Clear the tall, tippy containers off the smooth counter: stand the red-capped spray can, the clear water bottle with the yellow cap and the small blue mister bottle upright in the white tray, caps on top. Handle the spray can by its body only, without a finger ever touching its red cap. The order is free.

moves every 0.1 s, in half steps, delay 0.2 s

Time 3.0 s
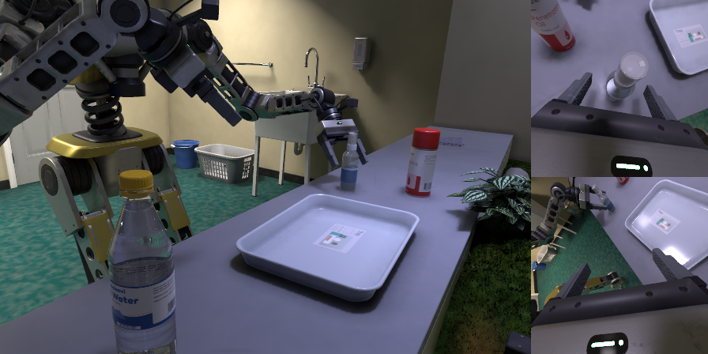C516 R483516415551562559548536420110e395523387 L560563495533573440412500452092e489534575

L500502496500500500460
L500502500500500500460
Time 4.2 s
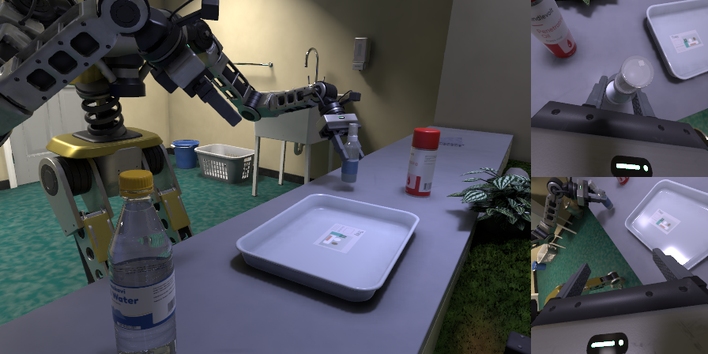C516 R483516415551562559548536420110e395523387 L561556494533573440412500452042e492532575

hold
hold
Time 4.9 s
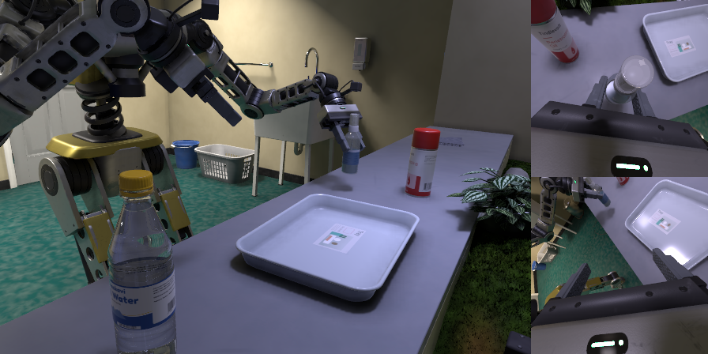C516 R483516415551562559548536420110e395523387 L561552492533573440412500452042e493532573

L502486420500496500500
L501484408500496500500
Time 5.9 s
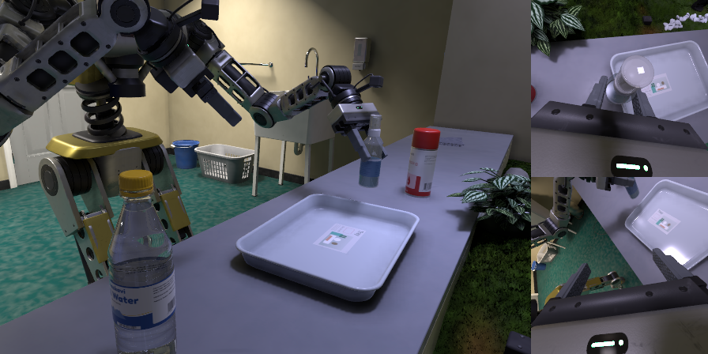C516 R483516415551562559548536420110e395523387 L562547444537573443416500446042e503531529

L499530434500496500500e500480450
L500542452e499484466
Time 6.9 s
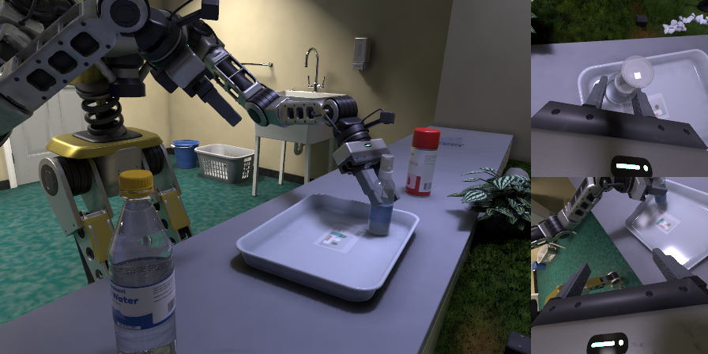C516 R483516415551562559548536420110e395523387 L562563424539573444418500443042e501528515

hold
hold
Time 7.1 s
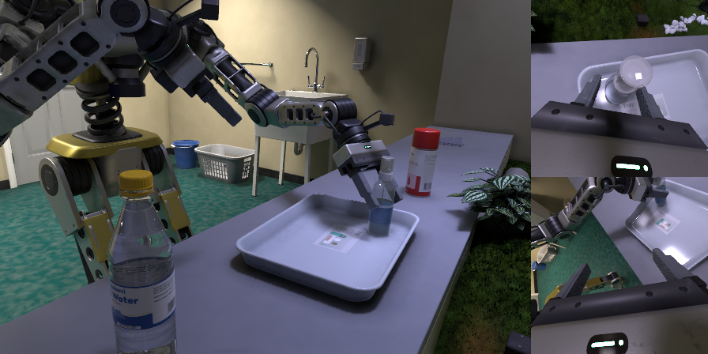C516 R483516415551562559548536420110e395523387 L562564424539573444418500443069e501528515

hold
R493504485498504500500 L496496506
R487508467496508500500 L491490513
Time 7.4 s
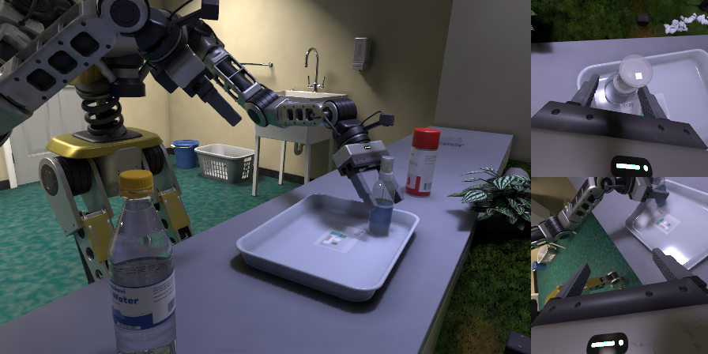C516 R483516415551562559548536420110e395523387 L562564424539573444418500443069e501528515

R476514442492518499500 L486480525
R468520421490528501500 L477472534
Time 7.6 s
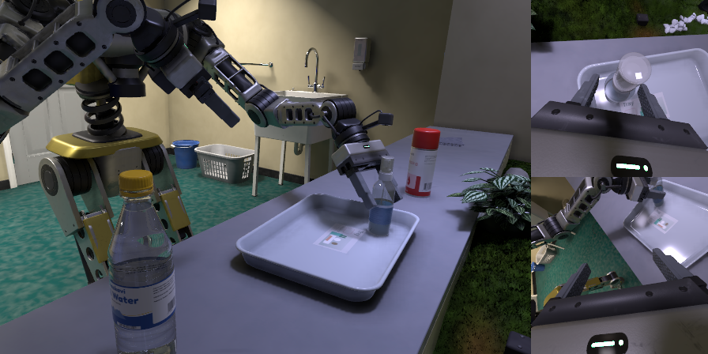C516 R481517411553563557546535418110e393523387 L561563425539573444418500443069e501529516

R465520413488532501500 L468462546
R465520413486534501500 L462452555500500500517
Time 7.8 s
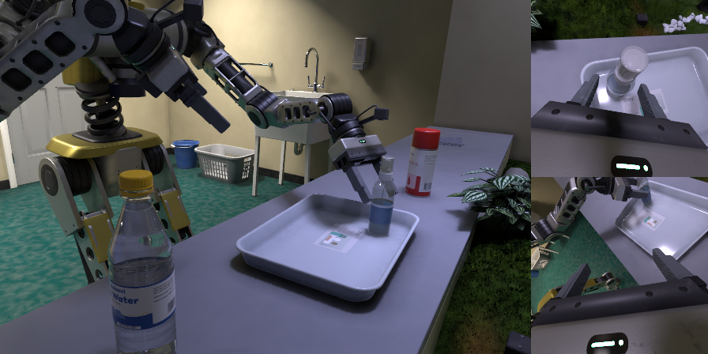C516 R478519402558565548537532413110e385522386 L558560429539573444418500443069e501531521

R466520417484534501500 L461444559
R468520421484534501500e444492504 L461438557500502500520
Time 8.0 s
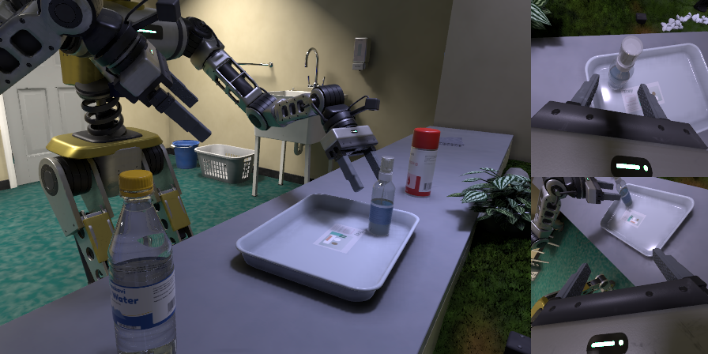C516 R474522393564568537525527407110e378520385 L554554435539573444418500443085e501533528

R468518421486534501500e449496508 L466442548
R468518421486534501500 L475450536500500502505
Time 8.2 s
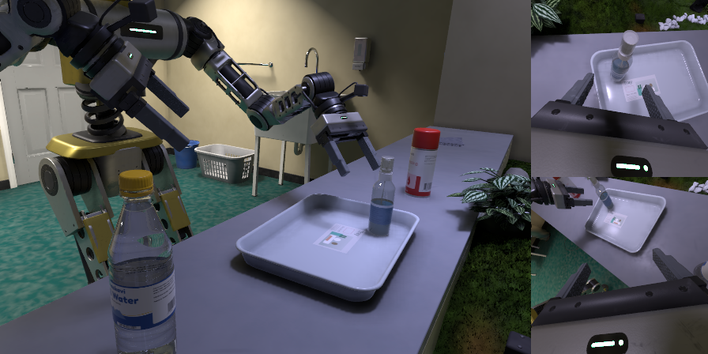C516 R470524382568570521509520402110e371519385 L549546443539573444418501443105e502534534

R466518419484534501500 L484464523
R464518419484534501500 L491478513
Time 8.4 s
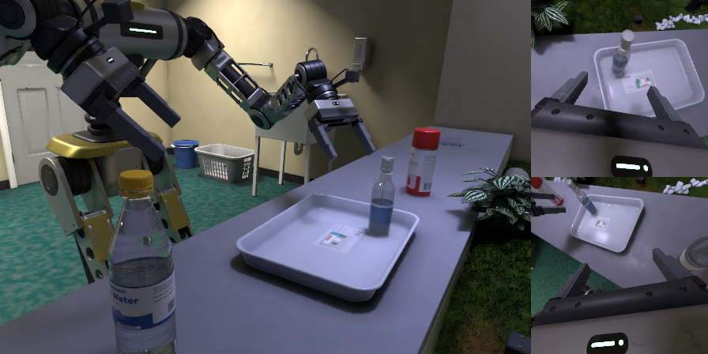C516 R466526373570571508496515401110e366518386 L547541446539573444418500443110e502533537

R464518417486534499500 L496490506
R462520415486534499500
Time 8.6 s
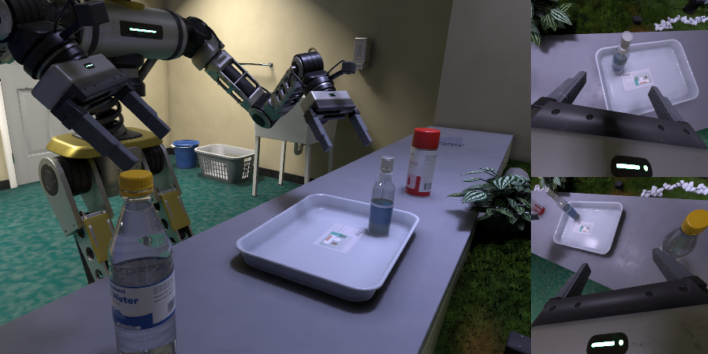C516 R463528366570571498486510401110e361517387 L546539447539573444418500443110e503533538

R464518421488528501500
R469514435490520501500
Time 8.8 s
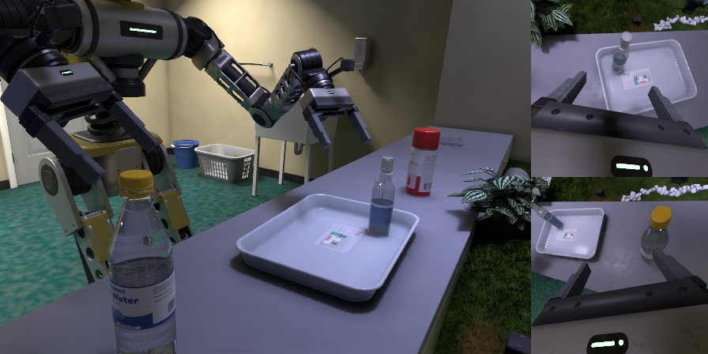C516 R459530356570570485474505404110e357516388 L546539448539573444418500443110e503533539

R479510454494514502500
R488506473496508500500
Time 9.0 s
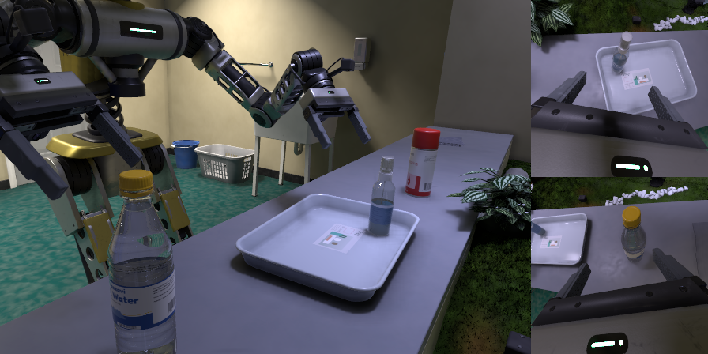C516 R455531349568570477466501406110e355515389 L546539448539573444418500443110e503533539

R495502488498504500500
hold
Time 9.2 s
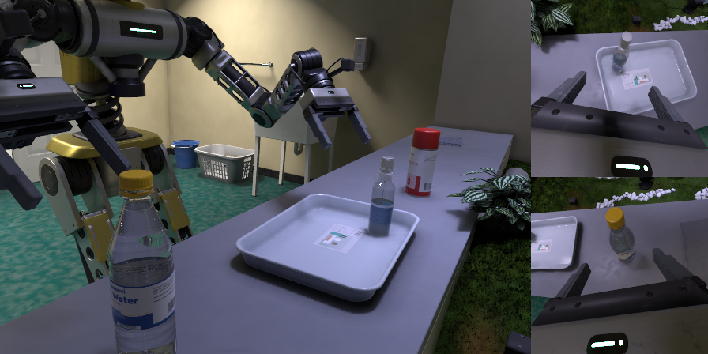C516 R454532345567569473463500407110e354515389 L546539448539573444418500443110e503533539

hold
hold
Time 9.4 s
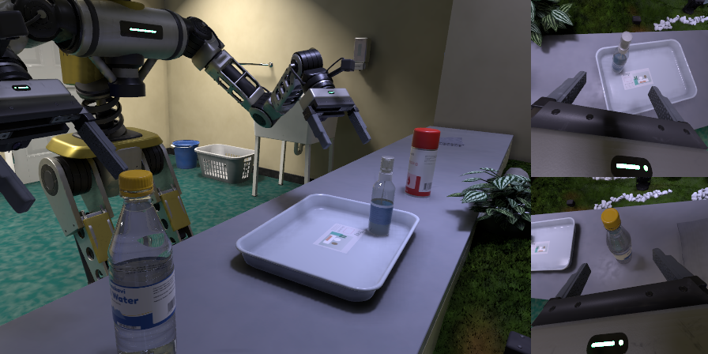C516 R454532345567569473462500407110e354515389 L546539448539573444418500443110e503533539

R508508499
R521520494
R537536485
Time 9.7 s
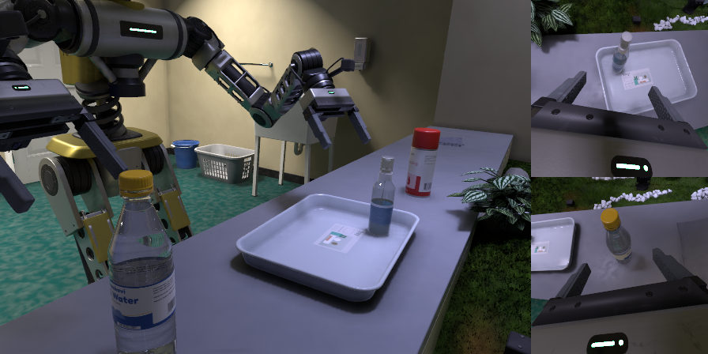C516 R454532345567569473462500407110e355515389 L546539448539573444418500443110e503533539

R550550480
R556556478
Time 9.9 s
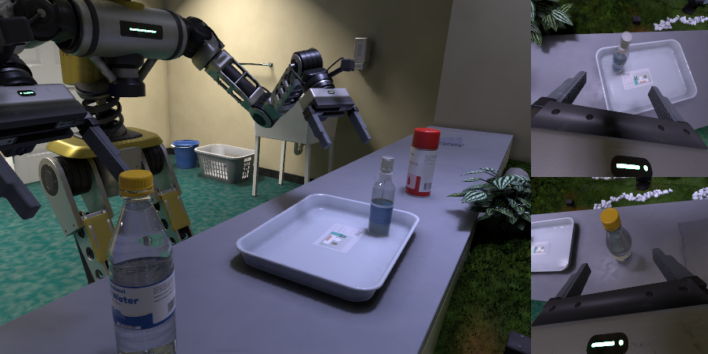C516 R457535344567569473462500407110e359518388 L546539448539573444418500443110e503533539

R554554478
R546546481
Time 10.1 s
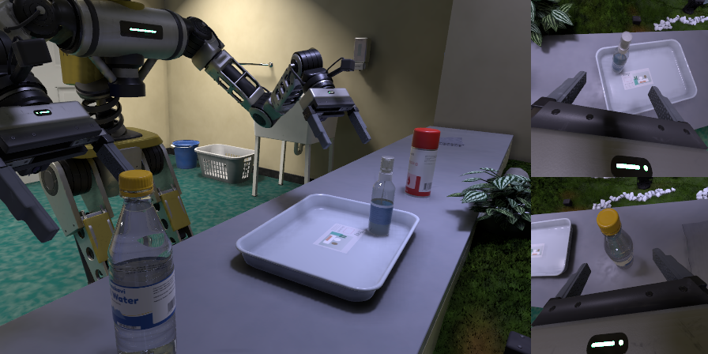C516 R464543341567570473463500407110e366522388 L546539448539573444418500443110e503533539

R535536487
R523524492
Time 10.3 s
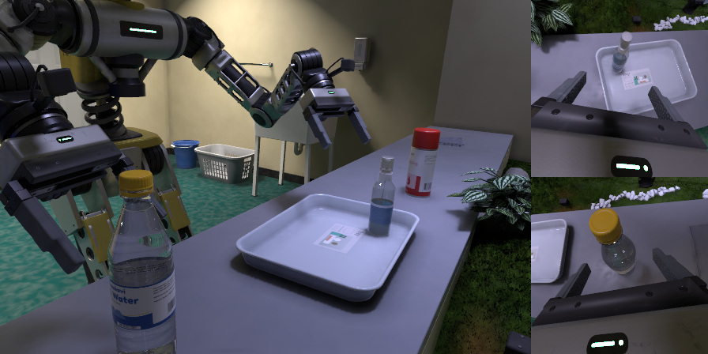C516 R470548339567570473463500407110e372524389 L546539448539573444418500443110e503533539

R510514495500500500460
R504506496500500500460
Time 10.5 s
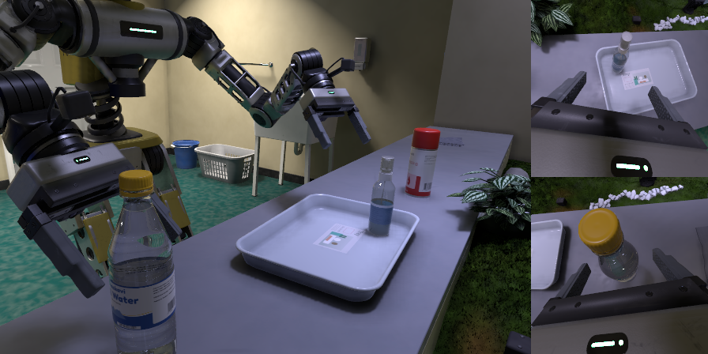C516 R472551338567570473463500407110e375526389 L546539448539573444418500443110e503533539

R502502498500500500460
R502500500500500500460
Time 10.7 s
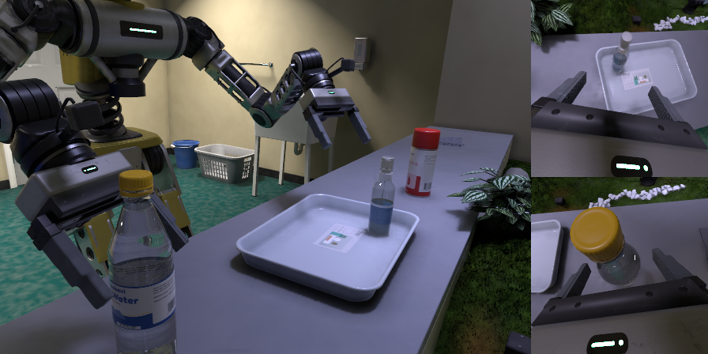C516 R473552337567570473463500407081e376526389 L546539448539573444418500443110e503533539

R500500500500500500460
R500500500500500500490
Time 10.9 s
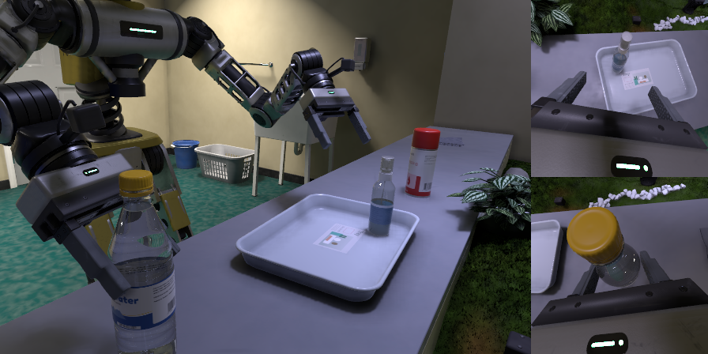C516 R473552337567570473463500407061e376526389 L546539448539573444418500443110e503533539

R500500500500500500490
R500492500500500500490
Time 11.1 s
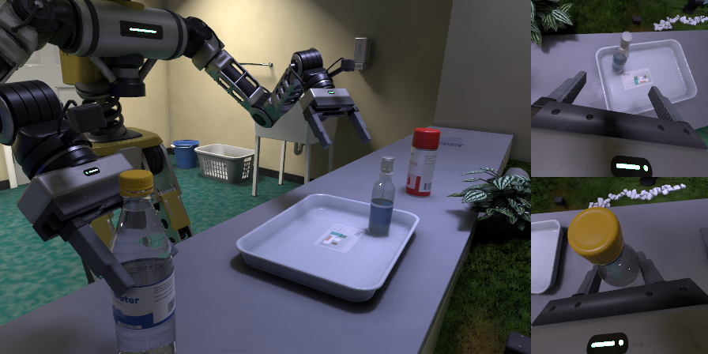C516 R473552337567570473463500407059e376526389 L546539448539573444418500443110e503533539

R500480500500500500490
R500458500
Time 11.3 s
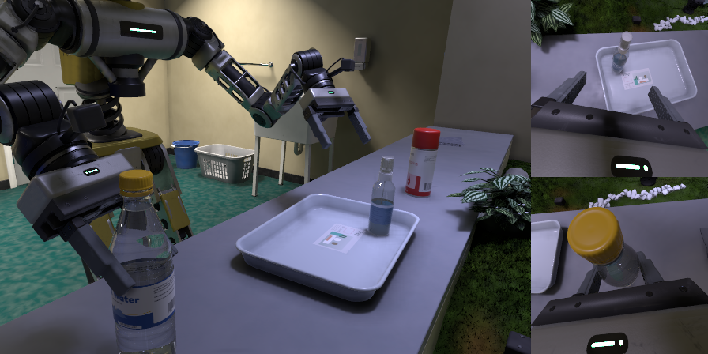C516 R473552337567570473463500407059e376526389 L546539448539573444418500443110e503533539

R500442500e505488492
R500444500
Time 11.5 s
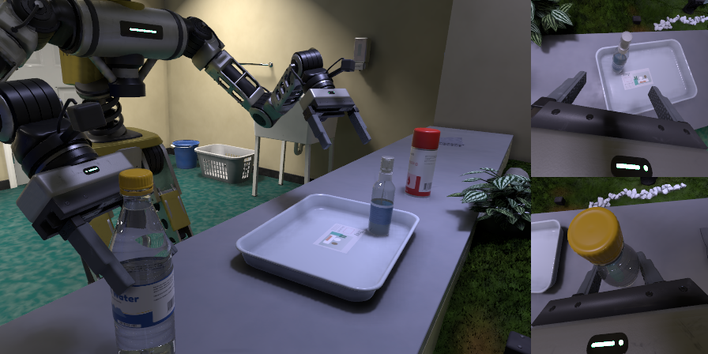C516 R473550337566570474463500407059e376524388 L546539447539573444418500443110e503533539

R500458500
R500478500
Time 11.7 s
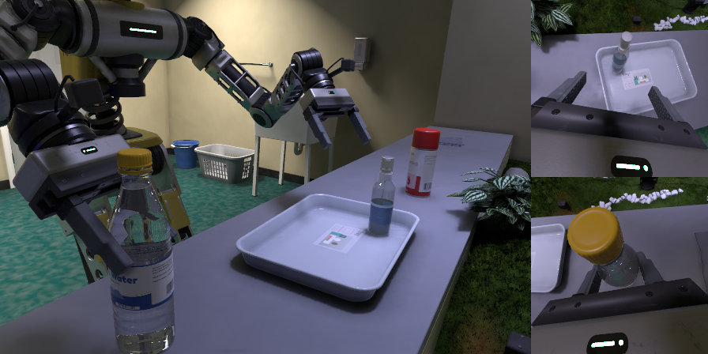C516 R473544337566570473463500407059e377523387 L546539448539573444418500443110e503533539

R500492500
R500496500
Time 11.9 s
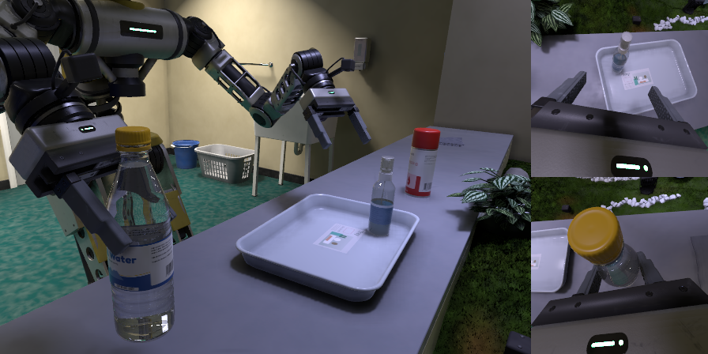C516 R473540337566570473463500407059e377522387 L546539448539573444418500443110e503533539

hold
R500496502
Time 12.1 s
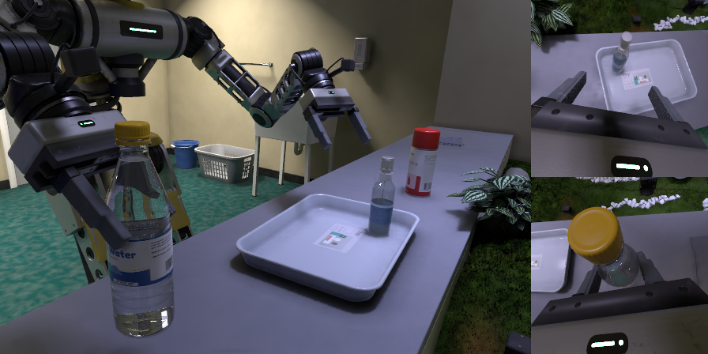C516 R473540337567570473463500407059e377522387 L546539448539573444418500443110e503533539

R507494509
R519492519
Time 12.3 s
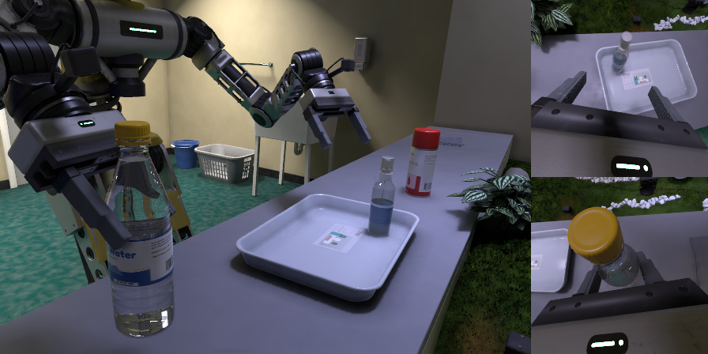C516 R473540337567570473463500407059e377522387 L546539448539573444418500443110e503533539

R535488537500498498500
R550486554500494498500
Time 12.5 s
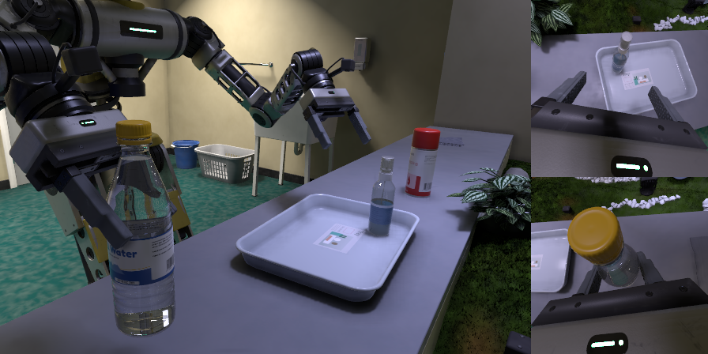C516 R475539338567570473463500407059e378523387 L546539448539573444418500443110e503533539

R563482567500494500500
R572480576500494500500
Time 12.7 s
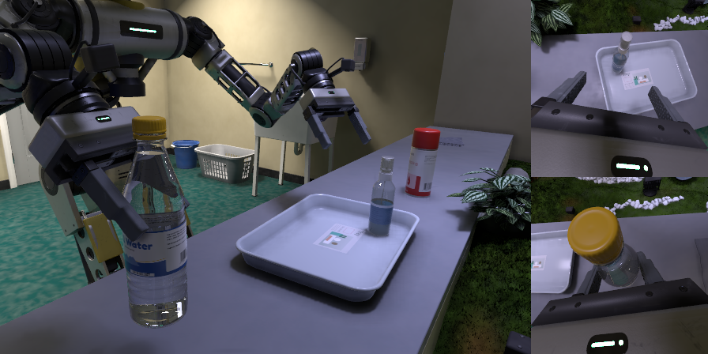C516 R481538345567569475465500406059e381524387 L546539448539573444418500443110e503533539

R576482580500492498500
R574486582500490498500
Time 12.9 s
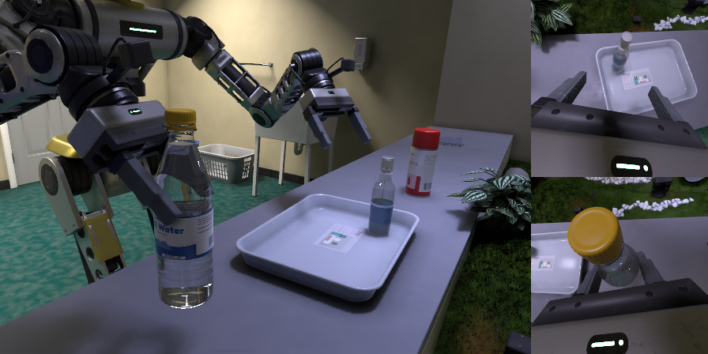C516 R489536353568570476467500406059e388524388 L546539448539573444418500443110e503533539

R574488580500490500500
R576490580500490500500e572508524
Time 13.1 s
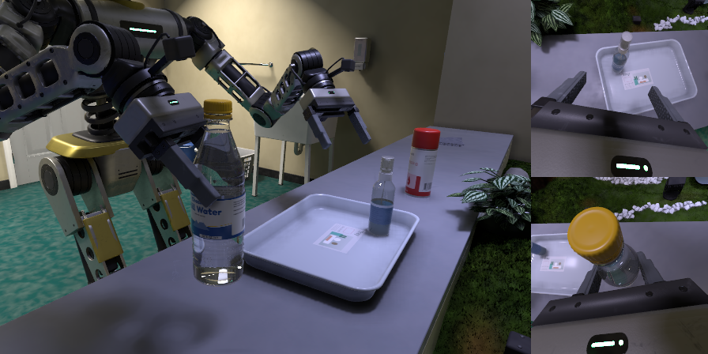C516 R495535360569569478469500405059e395525389 L546539448539573444418500443110e503533539

R576496580500490498500
R574502582500490498500
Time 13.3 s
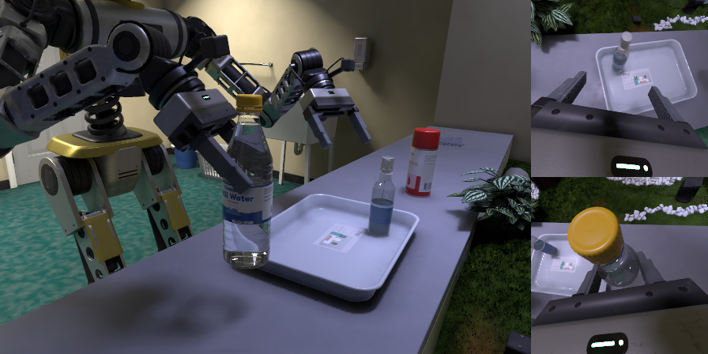C516 R504534369569570480473500404059e403526392 L546539448539573444418500443110e503533539

R572506578500492500500
R568510574500494500500
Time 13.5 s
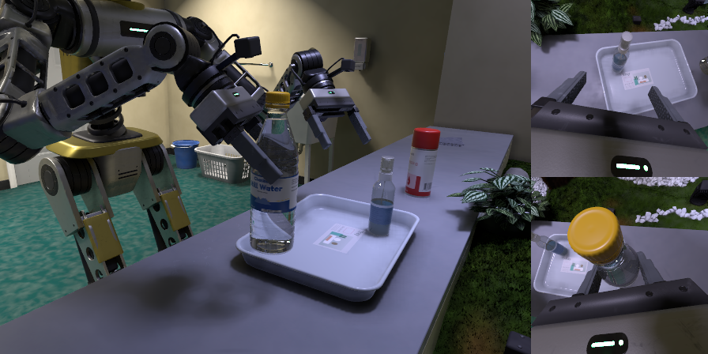C516 R512535378570569483476500403059e410527395 L546539448539573444418500443110e503533539

R557522563500494498500
R544534550500494498500
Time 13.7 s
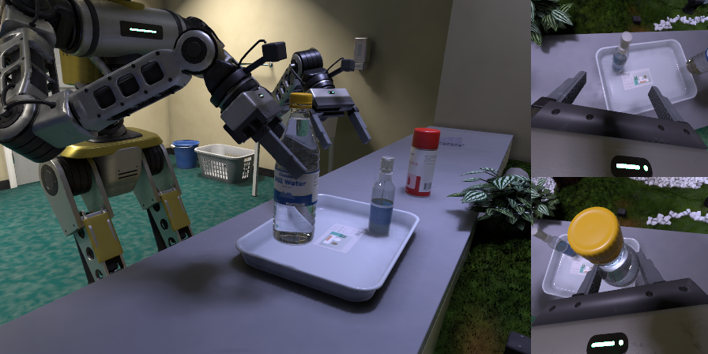C516 R522536388570570485480500402059e417526399 L546539448539573444418500443110e503533539

R528544530
R515548517500498500500
